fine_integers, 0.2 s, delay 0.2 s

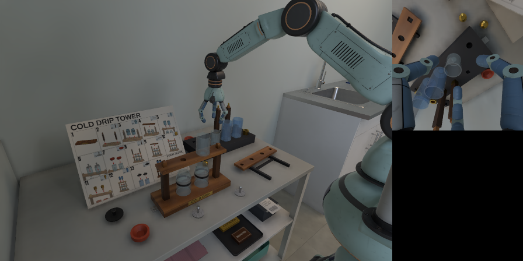R 594 120 207, -1 0 -100, 96 27 -1, 69, tips 0 -42 146, 37 21 147, -37 21 146. Base. Camera -106 705 568, 74 -52 -42, -57 -82 3
59370,12010,20683,-18901,-25045,64,6863,0,-4213,14643,3677,2090,14670,-3679,2135,14648,0,0,0

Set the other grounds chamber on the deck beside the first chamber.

62095,7602,13715,-18952,-25105,24,6903,0,-4211,14647,3716,2100,14675,-3716,2144,14652,-1,-13,0
